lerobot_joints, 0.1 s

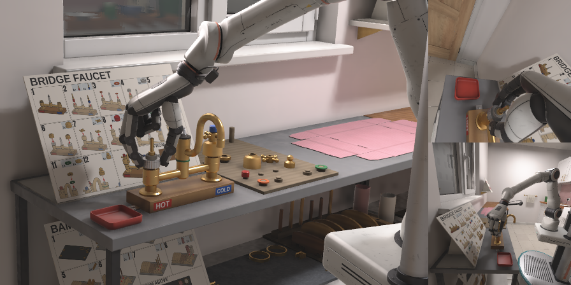R joints -35 18 101 28 41 -74, 514 434 110, 0 0 -100, 31 95 0, 30, tips 21 39 176, 34 92 179, 9 88 178, -14 60 80, -31 59 72. Torso joints 407. Base. Camera -927 921 559, 88 -39 -26, -39 -92 4
{"j1.pos": -34.8, "j2.pos": 18.2, "j3.pos": 101.4, "j4.pos": 27.6, "j5.pos": 41.2, "j6.pos": -74.5, "grip.pos": 22, "thumb_x.pos": 20.9, "thumb_y.pos": 38.9, "thumb_z.pos": 176.2, "index_x.pos": 33.6, "index_y.pos": 91.9, "index_z.pos": 178.6, "middle_x.pos": 8.9, "middle_y.pos": 87.5, "middle_z.pos": 178.0, "ring_x.pos": -14.1, "ring_y.pos": 60.2, "ring_z.pos": 79.6, "little_x.pos": -31.1, "little_y.pos": 59.3, "little_z.pos": 72.0, "t1.pos": 406.9, "forward.pos": 0.0, "left.pos": 0.0, "turn_left.pos": 0.0}

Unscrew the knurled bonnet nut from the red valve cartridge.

{"j1.pos": -32.5, "j2.pos": 22.6, "j3.pos": 94.9, "j4.pos": 27.3, "j5.pos": 55.7, "j6.pos": -94.4, "grip.pos": 11, "thumb_x.pos": 23.0, "thumb_y.pos": 48.6, "thumb_z.pos": 174.2, "index_x.pos": 32.2, "index_y.pos": 81.5, "index_z.pos": 175.7, "middle_x.pos": 8.9, "middle_y.pos": 81.1, "middle_z.pos": 175.5, "ring_x.pos": -14.3, "ring_y.pos": 60.5, "ring_z.pos": 79.4, "little_x.pos": -30.5, "little_y.pos": 59.3, "little_z.pos": 71.9, "t1.pos": 407.1, "forward.pos": -0.2, "left.pos": -0.1, "turn_left.pos": 0.0}
